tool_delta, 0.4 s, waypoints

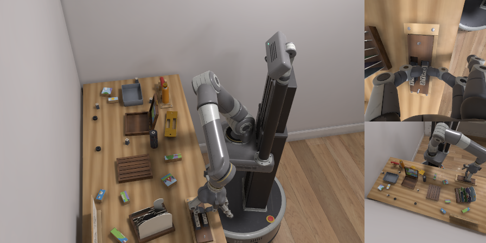R 105 1382 858, -18 98 0, 97 18 18, 7, tips 0 -18 158, 30 106 171, 0 13 160, -30 110 169. Base. Camera 1433, 1 71 71, 100 -1 0

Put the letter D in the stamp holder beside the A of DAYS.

R499501502499500500493t500503499i500500500m500496498r500504497 B500500500
